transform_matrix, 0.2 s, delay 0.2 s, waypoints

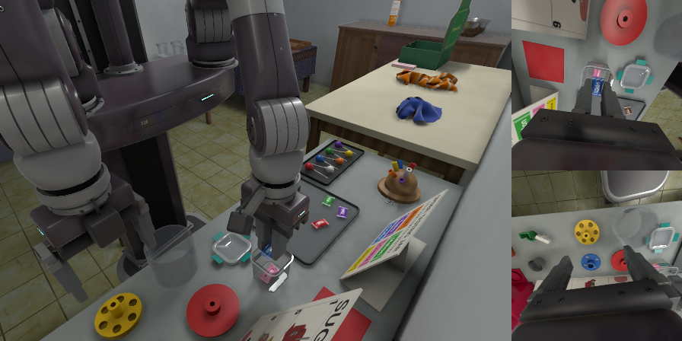R 308 -281 140, 0 0 -100, 0 100 0, 94. L 449 -93 94, 0 0 -100, -100 9 0, 20. Base. Camera 608 -345 468, -49 64 -59, 80 60 0
right matrix: -1.000 0.000 -0.002 0.308 0.000 1.000 0.001 -0.281 0.002 0.001 -1.000 0.140; gripper: 0.094
left matrix: -0.090 -0.996 0.003 0.449 -0.996 0.090 -0.004 -0.093 0.004 -0.004 -1.000 0.094; gripper: 0.020
base: 0.000 0.000 0.000

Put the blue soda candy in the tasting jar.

right matrix: -1.000 0.000 -0.001 0.309 0.000 1.000 0.000 -0.281 0.001 0.000 -1.000 0.140
left matrix: -0.094 -0.996 0.003 0.449 -0.996 0.094 -0.004 -0.093 0.003 -0.003 -1.000 0.086; gripper: 0.017
